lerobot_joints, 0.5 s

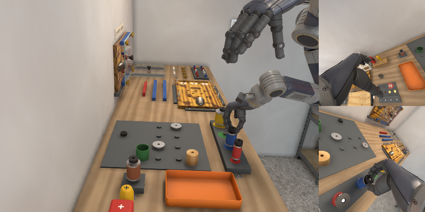R joints 51 -21 -66 115 -56 -97 74, 325 -208 103, 0 0 -100, 27 -96 0, 23, tips 12 28 124, 25 66 125, 6 65 125, -10 43 56, -22 42 50. L joints -59 92 53 97 -74 -97 -33, 506 106 459, 0 0 -100, -100 0 0, 96, tips 15 12 123, 21 -106 124, 4 -106 125, -13 -107 122, -28 -104 102. Torso joints 735. Base. Camera 821 569 574, -24 -88 -41, -97 24 4
{"right_j1.pos": 51.2, "right_j2.pos": -20.5, "right_j3.pos": -65.5, "right_j4.pos": 115.4, "right_j5.pos": -56.3, "right_j6.pos": -97.5, "right_j7.pos": 73.9, "right_grip.pos": 24, "right_thumb_x.pos": 12.2, "right_thumb_y.pos": 28.0, "right_thumb_z.pos": 123.7, "right_index_x.pos": 24.6, "right_index_y.pos": 65.7, "right_index_z.pos": 125.3, "right_middle_x.pos": 6.4, "right_middle_y.pos": 65.4, "right_middle_z.pos": 125.4, "right_ring_x.pos": -10.3, "right_ring_y.pos": 42.8, "right_ring_z.pos": 55.6, "right_little_x.pos": -21.9, "right_little_y.pos": 42.0, "right_little_z.pos": 50.4, "left_j1.pos": -58.6, "left_j2.pos": 92.5, "left_j3.pos": 52.5, "left_j4.pos": 96.8, "left_j5.pos": -74.5, "left_j6.pos": -96.8, "left_j7.pos": -32.6, "left_grip.pos": 100, "left_thumb_x.pos": 15.1, "left_thumb_y.pos": 12.0, "left_thumb_z.pos": 123.1, "left_index_x.pos": 21.1, "left_index_y.pos": -105.7, "left_index_z.pos": 124.2, "left_middle_x.pos": 4.0, "left_middle_y.pos": -106.2, "left_middle_z.pos": 125.3, "left_ring_x.pos": -12.5, "left_ring_y.pos": -106.9, "left_ring_z.pos": 121.5, "left_little_x.pos": -28.1, "left_little_y.pos": -104.4, "left_little_z.pos": 102.2, "t1.pos": 735.0, "forward.pos": 0.0, "left.pos": 0.0, "turn_left.pos": 0.0}

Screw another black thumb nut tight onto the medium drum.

{"right_j1.pos": 30.9, "right_j2.pos": -29.8, "right_j3.pos": -36.1, "right_j4.pos": 126.2, "right_j5.pos": -38.8, "right_j6.pos": -70.9, "right_j7.pos": 36.9, "right_grip.pos": 36, "right_thumb_x.pos": 14.7, "right_thumb_y.pos": 21.7, "right_thumb_z.pos": 124.1, "right_index_x.pos": 23.6, "right_index_y.pos": 71.4, "right_index_z.pos": 125.2, "right_middle_x.pos": 6.4, "right_middle_y.pos": 71.1, "right_middle_z.pos": 125.3, "right_ring_x.pos": -10.2, "right_ring_y.pos": 40.1, "right_ring_z.pos": 61.9, "right_little_x.pos": -21.5, "right_little_y.pos": 39.5, "right_little_z.pos": 54.5, "left_j1.pos": -58.6, "left_j2.pos": 92.4, "left_j3.pos": 52.6, "left_j4.pos": 96.7, "left_j5.pos": -74.5, "left_j6.pos": -96.7, "left_j7.pos": -32.5, "left_grip.pos": 100, "left_thumb_x.pos": 15.1, "left_thumb_y.pos": 12.0, "left_thumb_z.pos": 123.1, "left_index_x.pos": 21.1, "left_index_y.pos": -105.7, "left_index_z.pos": 124.2, "left_middle_x.pos": 4.0, "left_middle_y.pos": -106.2, "left_middle_z.pos": 125.3, "left_ring_x.pos": -12.5, "left_ring_y.pos": -106.9, "left_ring_z.pos": 121.5, "left_little_x.pos": -28.1, "left_little_y.pos": -104.4, "left_little_z.pos": 102.2, "t1.pos": 735.0, "forward.pos": -0.1, "left.pos": 0.0, "turn_left.pos": 0.0}
